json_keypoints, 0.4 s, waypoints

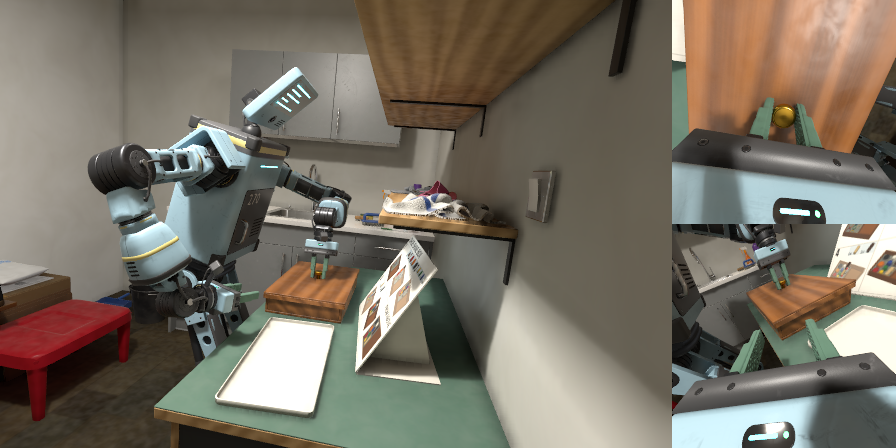R 218 -359 903, 39 91 -12, 92 -40 -6, 59. L 352 -48 882, 1 -24 -97, -100 0 -1, 29. Base. Camera 607 -1270 1259, -17 97 -15, 98 18 9
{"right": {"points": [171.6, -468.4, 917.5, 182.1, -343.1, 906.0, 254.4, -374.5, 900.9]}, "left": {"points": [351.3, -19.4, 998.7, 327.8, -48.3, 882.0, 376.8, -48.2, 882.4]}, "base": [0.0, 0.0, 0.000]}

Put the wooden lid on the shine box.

{"right": {"points": [173.1, -468.7, 917.9, 183.6, -343.4, 906.4, 255.8, -374.7, 901.3]}, "left": {"points": [352.3, -20.1, 998.8, 322.3, -48.2, 882.2, 382.3, -48.1, 882.2]}, "base": [0.0, -0.2, 0.000]}
